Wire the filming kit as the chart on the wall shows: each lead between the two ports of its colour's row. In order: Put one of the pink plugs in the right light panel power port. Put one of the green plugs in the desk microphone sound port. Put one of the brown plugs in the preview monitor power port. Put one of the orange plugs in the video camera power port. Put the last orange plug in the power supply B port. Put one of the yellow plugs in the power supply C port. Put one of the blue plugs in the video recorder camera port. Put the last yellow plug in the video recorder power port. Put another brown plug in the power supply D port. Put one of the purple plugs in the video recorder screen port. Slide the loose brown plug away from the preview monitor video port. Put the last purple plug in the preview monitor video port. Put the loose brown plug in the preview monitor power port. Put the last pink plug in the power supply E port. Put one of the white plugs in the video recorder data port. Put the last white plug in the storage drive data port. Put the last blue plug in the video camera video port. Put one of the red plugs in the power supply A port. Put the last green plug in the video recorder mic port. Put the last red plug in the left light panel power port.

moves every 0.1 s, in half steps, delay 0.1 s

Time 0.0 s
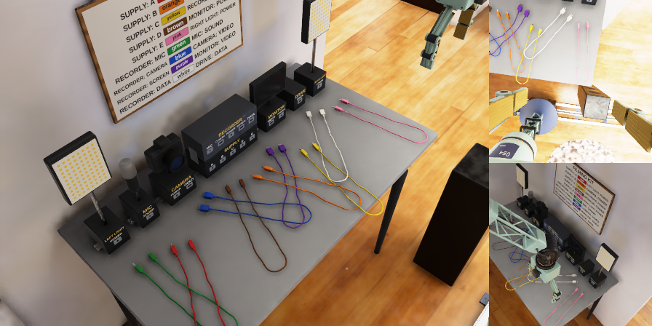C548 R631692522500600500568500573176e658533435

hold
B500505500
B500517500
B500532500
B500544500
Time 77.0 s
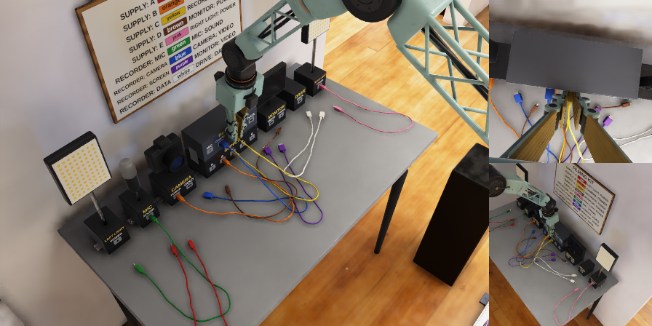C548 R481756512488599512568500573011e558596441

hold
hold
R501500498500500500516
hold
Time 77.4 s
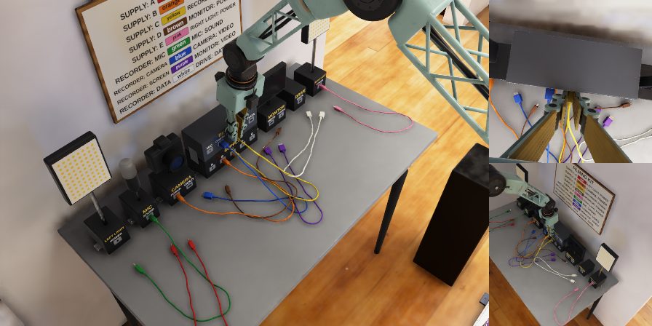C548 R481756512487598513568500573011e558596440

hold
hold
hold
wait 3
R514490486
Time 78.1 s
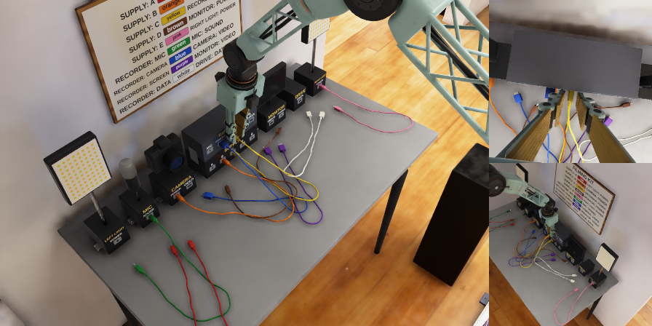C548 R482756512487598512568500573028e558596440

R529480469500500500497
R533474449500506500500
R525482437498512499500
R500500429498522499500
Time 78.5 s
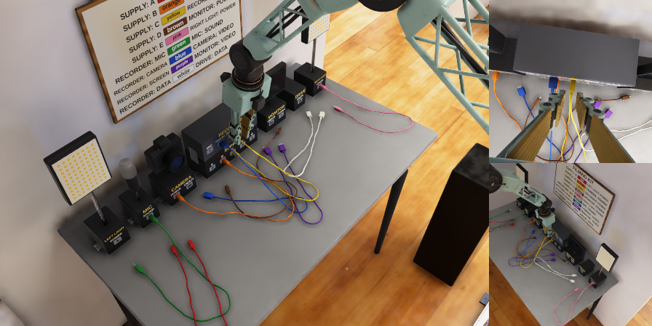C548 R486753505487598513570500572025e561588436

R477512428498530499500
R462524428497534497500
R460524429497534497500
R462528434498534499500
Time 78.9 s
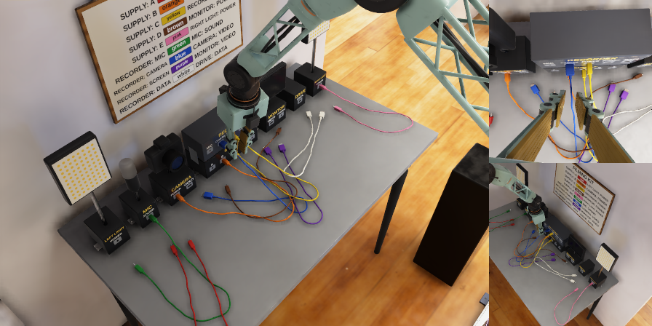C548 R483755490489598515583501556025e556585427

R465538442498532499500
R477558459498520499500
R487572478500508500500
R496566492
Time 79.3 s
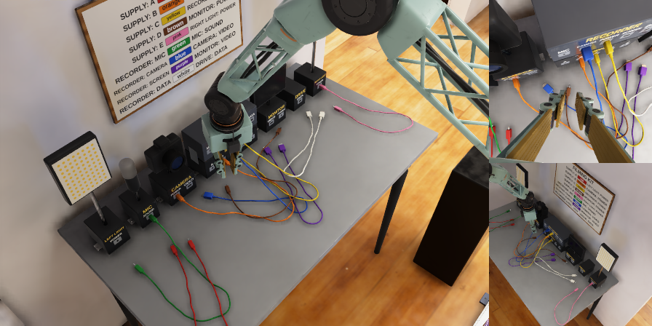C548 R476766477495598516594499535025e544594421

R498546496
R501522498
hold
hold
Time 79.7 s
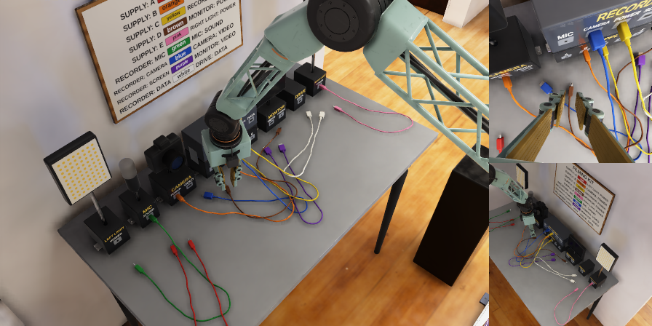C548 R475774476494598517594500535025e542599422

hold
R499522504500500500503
R498542506
R498550506
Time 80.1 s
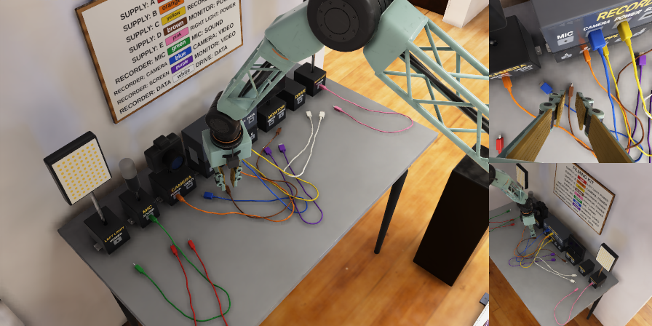C548 R475776476494598517594500535025e542600423

R500538506
R499520504
hold
R500498500
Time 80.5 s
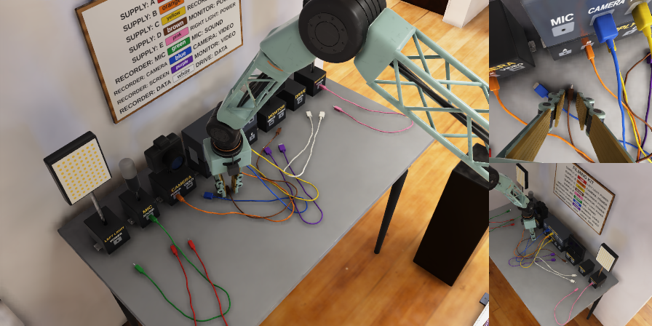C548 R475785478494599516594500535028e539606425

R500498500500498500472
hold
hold
hold
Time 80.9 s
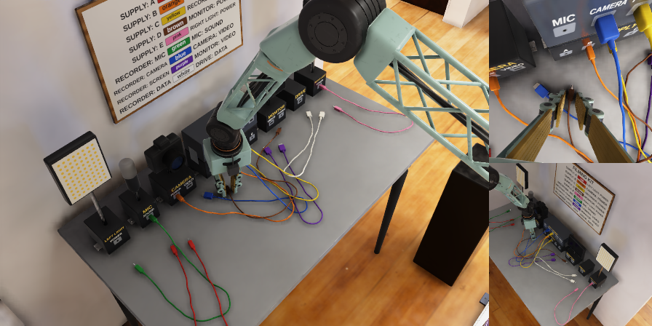C548 R475784478494598516593500536019e539606425

hold
hold
hold
hold
R500478500
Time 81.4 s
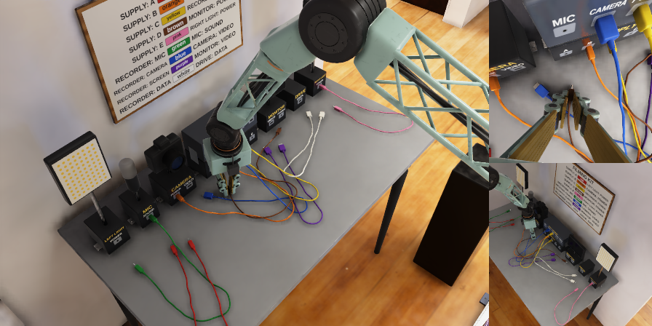C548 R475784478494598516593500536012e539606425

R500454500
R503426500
R502414501
R501402498
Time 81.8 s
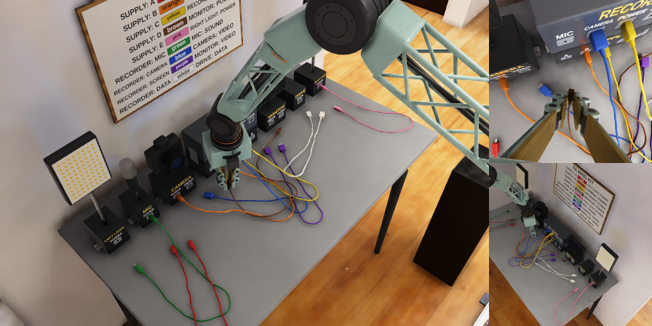C548 R475775478493598517593500536012e542599423

R502402504498500499500
R512418520496494502500
R523438541493486505500
R535466561492480509500
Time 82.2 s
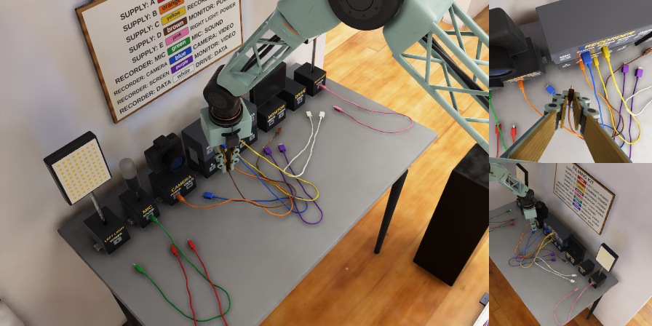C548 R476754479492598517593501538012e550586420

R541490572491476511500
R545500577490474512500
R545502577491474513500
R546500579491476513500
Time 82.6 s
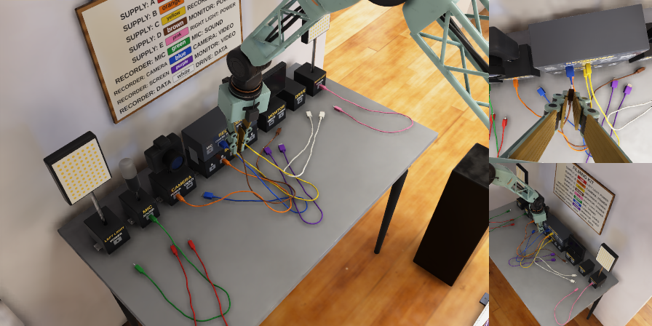C548 R484750494484598508584510553012e561583432

R546502579491474513500
R542508575491474513500
R530522557494480510500
R517536538498488509500
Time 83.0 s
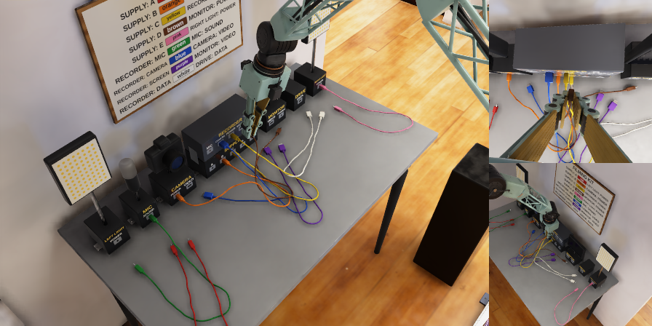C548 R494750511474597497571521567012e572588447

R506548521
R498556512
R495558506
R496556505
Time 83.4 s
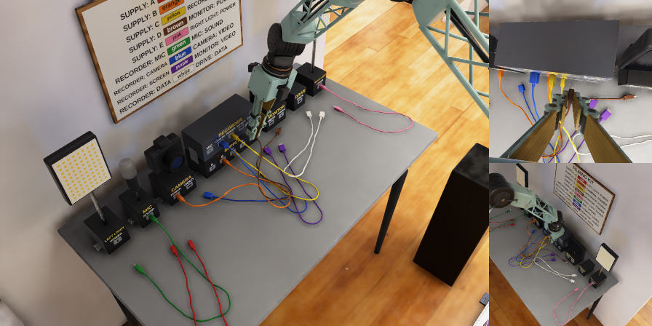C548 R496760516471595494566525571012e573597455

R495556506
R493556505
R495548503
R497532503
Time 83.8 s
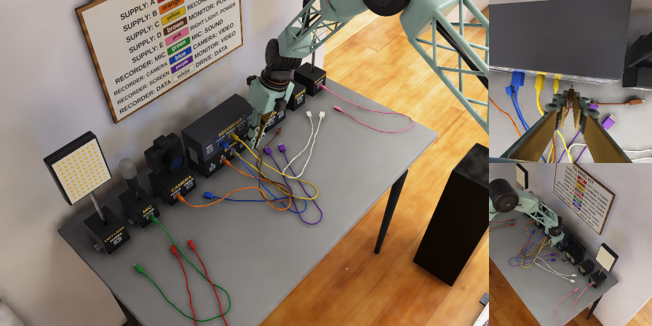C548 R495773518471596494566524571012e570606459

R499516502
R500504500500500500500
hold
hold
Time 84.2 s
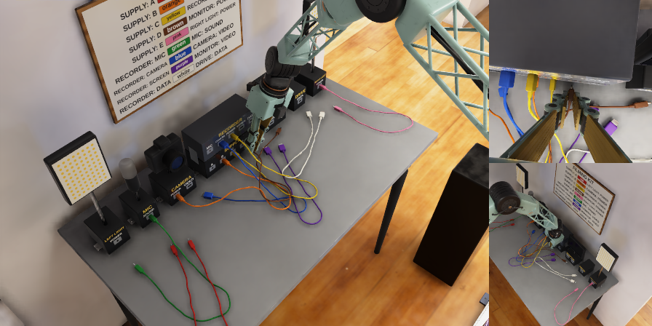C548 R494777518471595495566524571012e569609460

hold
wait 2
R497500503
R495500506
R491500508
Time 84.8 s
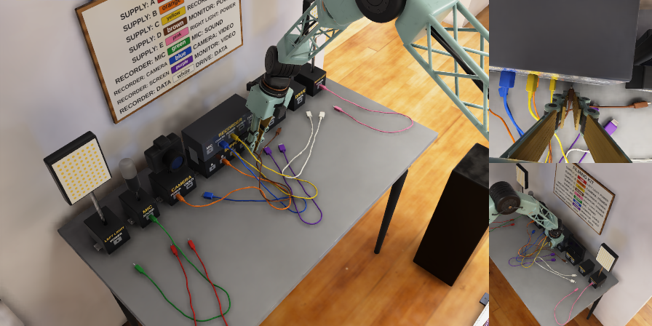C548 R494777518471596495566524571012e569610461

R489500509
R492500506
R496500505
hold
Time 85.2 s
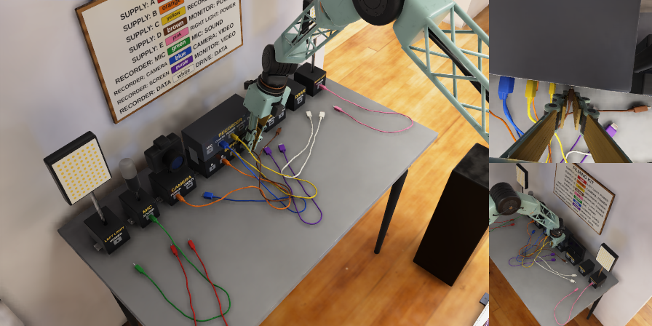C548 R493777520471596494566524571012e568611461

hold
R494500508
R487500512
R484500515
